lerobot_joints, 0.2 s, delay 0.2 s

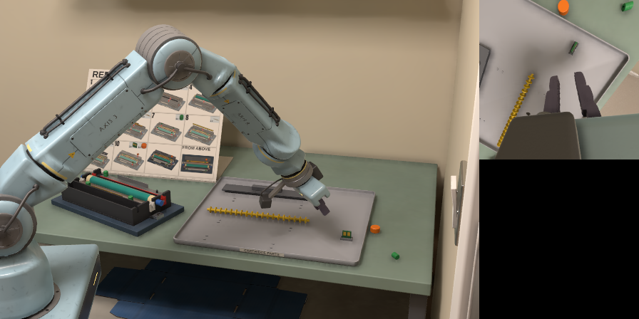R joints -20 47 9 92 -50 14 43, 663 279 869, 50 19 -85, 36 -93 0, 22. Torso joints 490. Base. Camera 447 -1078 1529, 3 93 -37, 100 -4 -2
{"j1.pos": -19.6, "j2.pos": 47.1, "j3.pos": 9.3, "j4.pos": 92.4, "j5.pos": -49.7, "j6.pos": 13.9, "j7.pos": 42.7, "grip.pos": 31, "t1.pos": 490.2, "forward.pos": 0.0, "left.pos": 0.0, "turn_left.pos": 0.0}

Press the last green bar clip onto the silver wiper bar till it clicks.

{"j1.pos": -4.0, "j2.pos": 58.4, "j3.pos": 24.5, "j4.pos": 72.4, "j5.pos": -48.7, "j6.pos": 28.0, "j7.pos": 17.9, "grip.pos": 31, "t1.pos": 490.3, "forward.pos": 0.0, "left.pos": 0.0, "turn_left.pos": 0.0}
